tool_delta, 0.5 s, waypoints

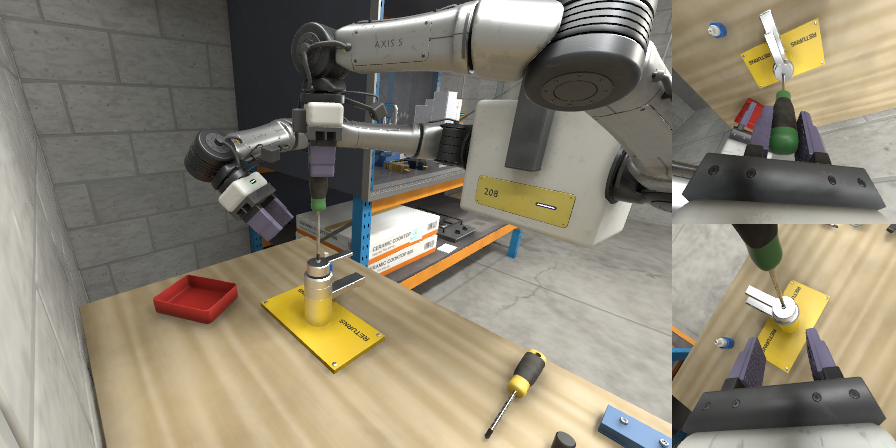R -108 217 559, 69 71 -14, -20 0 -98, 52. L -24 104 542, -2 100 0, 17 0 -99, 28. Base. Camera 426, 1 36 93, 100 -2 0

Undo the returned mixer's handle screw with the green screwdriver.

R500500501 L499495502497501370472 B500500500
